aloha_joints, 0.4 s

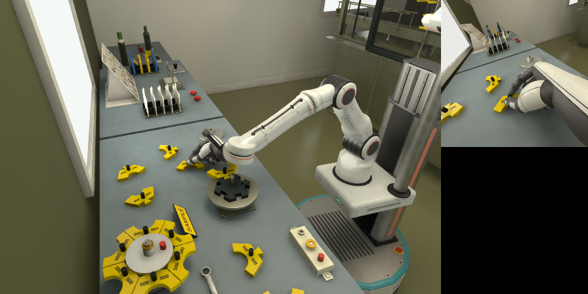R joints -15 32 78 -87 90 140, 786 -43 29, 67 -31 -67, -42 -91 0, 0, tips 31 53 178, 31 82 175, 8 57 91, -14 53 83, -30 53 77. Torso joints 277. Camera 894 895 700, -19 -82 -55, -97 24 -3
[-0.268, 0.556, 1.370, -1.519, 1.579, 2.444, 0.00, 0.031, 0.053, 0.178, 0.031, 0.082, 0.175, 0.008, 0.057, 0.091, -0.014, 0.053, 0.083, -0.030, 0.053, 0.077, 0.277]

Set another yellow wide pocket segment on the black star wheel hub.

[-0.274, 0.533, 1.328, -1.526, 1.628, 2.370, 0.00, 0.033, 0.074, 0.171, 0.030, 0.068, 0.170, 0.008, 0.057, 0.091, -0.014, 0.053, 0.084, -0.030, 0.053, 0.077, 0.277]
